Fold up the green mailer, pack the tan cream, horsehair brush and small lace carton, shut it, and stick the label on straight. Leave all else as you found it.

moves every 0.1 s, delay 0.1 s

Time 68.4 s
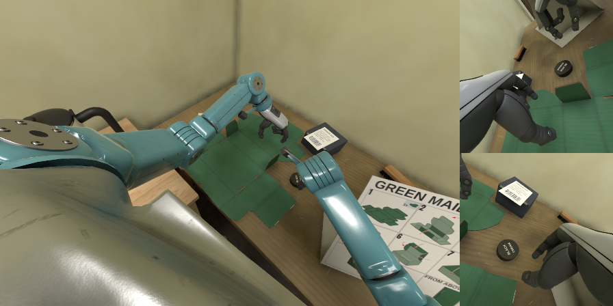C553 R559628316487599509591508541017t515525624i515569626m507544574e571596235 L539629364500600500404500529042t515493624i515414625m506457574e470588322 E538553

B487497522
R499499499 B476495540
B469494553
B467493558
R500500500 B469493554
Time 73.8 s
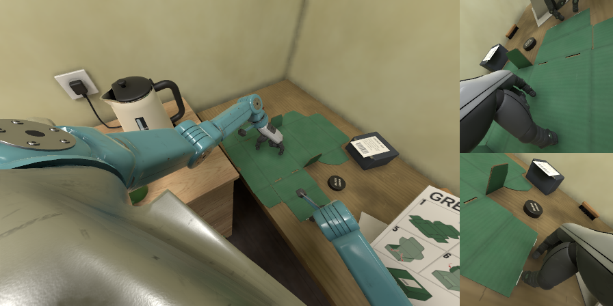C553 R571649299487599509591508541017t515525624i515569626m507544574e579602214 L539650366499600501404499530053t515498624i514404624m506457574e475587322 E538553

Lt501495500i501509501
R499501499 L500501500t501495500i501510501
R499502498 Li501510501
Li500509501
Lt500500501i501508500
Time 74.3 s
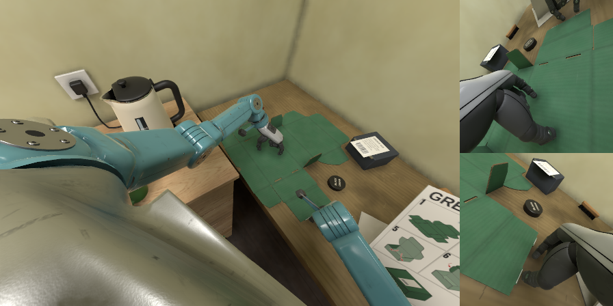C553 R570650298487599509591508541017t515525624i515569626m507544574e579603214 L539650366500600501404500530043t516492624i515410625m506457574e475587322 E538553

Lt499501500i500507500
Li500506500
Ri499501499 L498504501
L498507501t500501500
L498509501
L498510500
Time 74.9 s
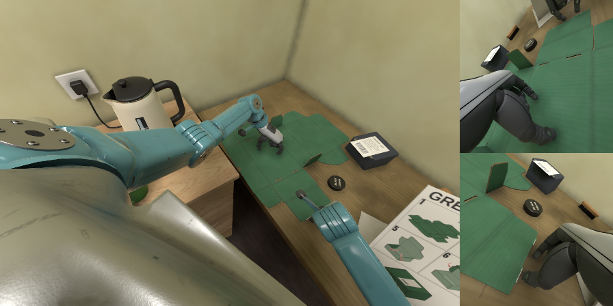C553 R571650298487599509591508541017t515525624i515569625m507544574e579603214 L540650366501600501405500530042t515493624i515415625m506457574e476586322 E538553

L498511500i500502500
L497512501
Li500501501
Lt499499500i499500501
Lt499498500
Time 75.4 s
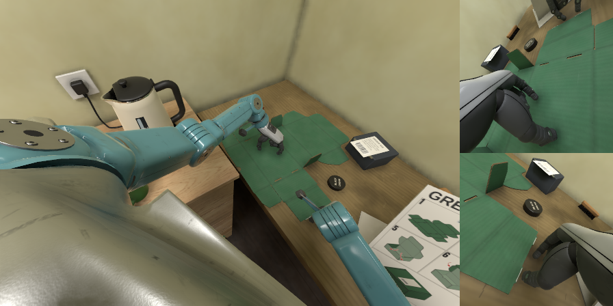C553 R571650298487599509591508541017t515525624i515570625m507544574e579603214 L540650367501600501405501530043t516494624i516416625m506457574e476586323 E538553

hold
L497512500i499499500
hold
Lt498498501i498498500
hold
R500501502 Li498498500
R499502504 Li498497500
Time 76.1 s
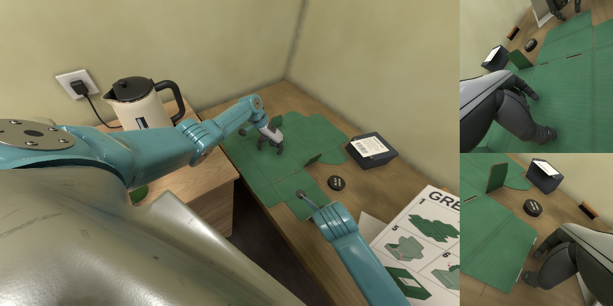C553 R571650298487599510591508541017t515525624i515570625m507544574e579603214 L540650367501600501405500530042t515493625i515416626m506457574e476586323 E538553

R497502507
R496501509 L497511500t498499500
R496501510i501500501 Lt498499499i498496500
R498501507 Li499496500
R498501505500500501500i501500501
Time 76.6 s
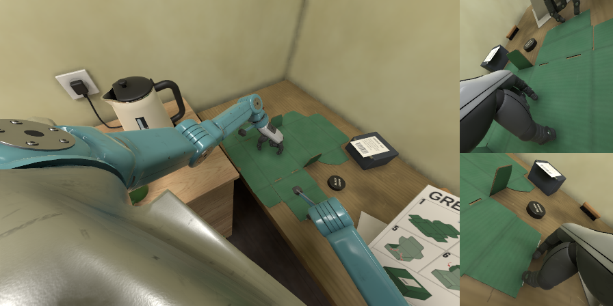C553 R569650301487599509591508541017t515525624i514569625m507544574e577603217 L540650367501600501405500530042t514492624i514415626m506457574e476586323 E538553

R498498504
R498494504 L499511500t500499500i500496500
R498488505
R498483506 L498512499
R496481509i502498500
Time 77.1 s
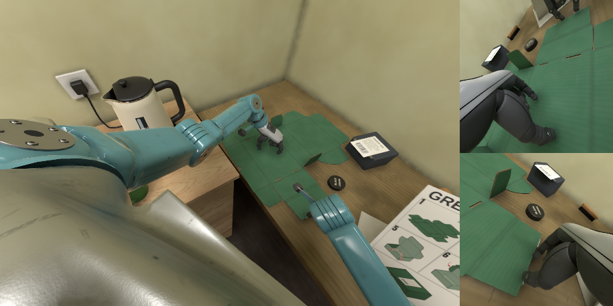C553 R569647301487599509591509540017t515525624i514570626m507544574e577602218 L540650367501600501404501530042t514492624i514415626m506457574e476586323 E538553

R495480512 Li500495500
R493480515 Lt501500501i501495500
R492483516
R491486518
R490490519e496493518 Lt501500500
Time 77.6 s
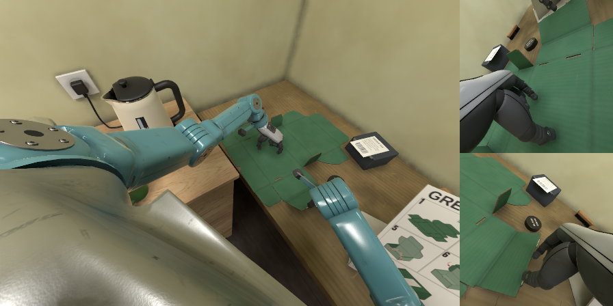C553 R567636306487599509591508540017t515525624i514569626m507544574e576600224 L540650367501600502404500529042t514492624i515415626m506457574e476586323 E538553

R495496509501499501500i502499500 L498512498
R504503491503499502500 Lt502501500
R511512478506499504500i502499500 Lt502501500i501495499
R515518474509500505500i500500499 Lt502501500
R513523479512501506500i499501500
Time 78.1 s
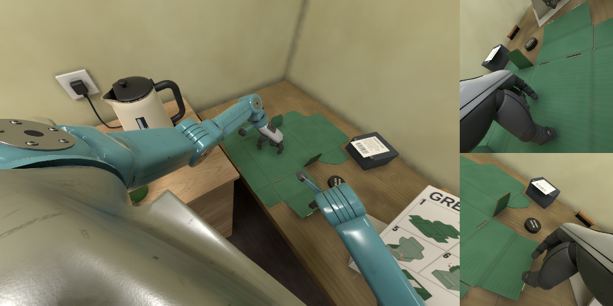C553 R568637303484598515591508541016t515525624i517568626m507544574e578601221 L540650367501600501404500529042t515492624i515414625m506457574e476586322 E538553

R509526485515502507500 Lt503501500i500495500
R505527491516502507500
R503525495516502507500e500503467
R501518498511501505500 Lt503502501
R500509500505500503500 Li500495501
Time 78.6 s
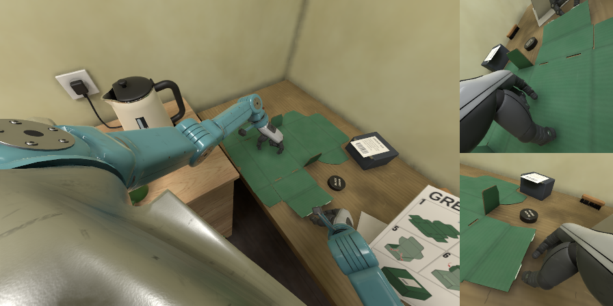C553 R571649298474588540591509540017t515525624i516570626m507544574e581604199 L540650367501600502404500530042t515492624i515414625m506457574e476586323 E538553

hold
hold
Li500494500
Lt503502500
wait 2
R500501501
hold
Li499494499
hold
R500500502 Lt503502499
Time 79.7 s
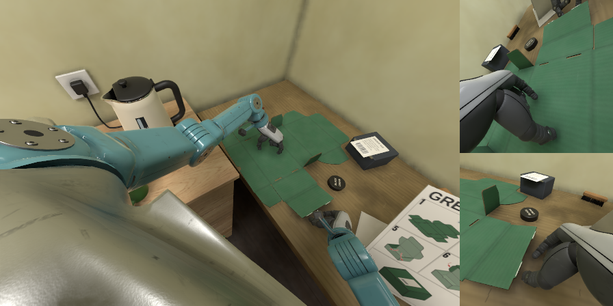C553 R570650298473586542591509541017t515525624i516570626m507544574e580605196 L540650367501600502404500530042t515492625i515414625m506457574e476586323 E538553

R497499509500497500500i499499500
R494497517500495500500
R492492519500496500500
R491486519 L498511498
R490483521
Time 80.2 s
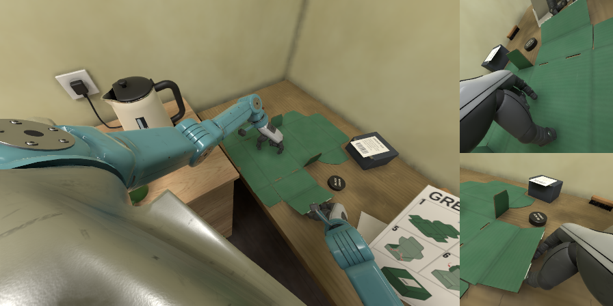C553 R568647303471586541589509545017t514525624i515569626m507544574e580604201 L540650367501600501405501530043t516493623i515414625m506457574e476586323 E538553

R488481524 L498512498t503501501
R488482524497500498500
R488484525494500497500t502499501e494494536 Lt502500501i500495501
R487491528491499496500
R489497525490500495500
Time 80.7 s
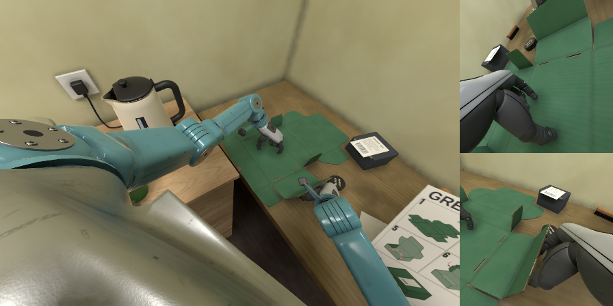C553 R562638315473589536589509545017t514524624i515569626m507544574e577603215 L540650367501600502405500530043t516493624i515414625m506457574e476586323 E538553

R499502502490502495500t503500500
R511504478490504495500t504501500i501501500 Lt502500500
R519503465489503495500 Li500494499
R518498465489501495500 L498512497
R504493470490499496500e509499492 Lt502499500
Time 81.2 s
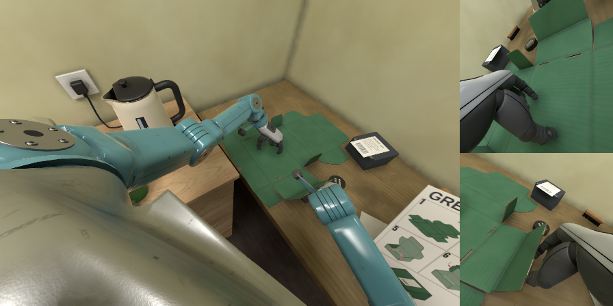C553 R565638308483596520591508541017t517524625i515569626m507544574e576602221 L540650367501600501405501530043t517493624i515413626m506457574e476586323 E538553

R487490477492499497500t500500499e501500499
R472491485494500498500t499500500
R462495491496500499500t498500500 Li500495500
R458500497
R458505503
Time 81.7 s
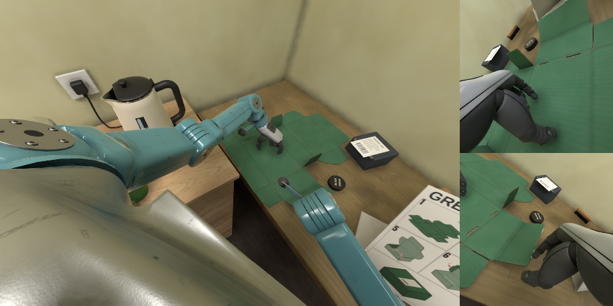C553 R553634298486599510591508541017t516524625i516570625m507544574e573603221 L540650367501600501404500530043t517492624i515413625m506457574e476586323 E538553

R462512510 Li499496500
R468518516e478498517
R477526517e489494517
R486528514e498493515 Lt502499501
R494519507e501496508
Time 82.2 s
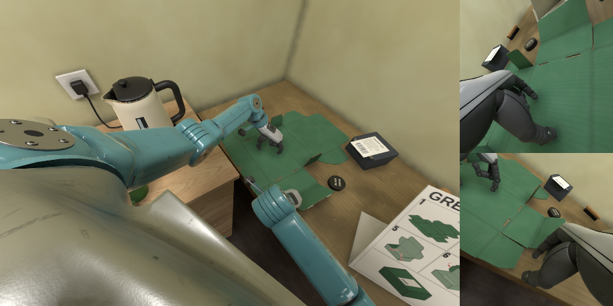C553 R537643304487599509591508540017t515524625i516570625m507544574e562603229 L540650367501600501405501530043t516492624i515413625m506457574e476586323 E538553

R499507503
Li500496499
hold
R501502501
R502509502e504498502 Li500497500
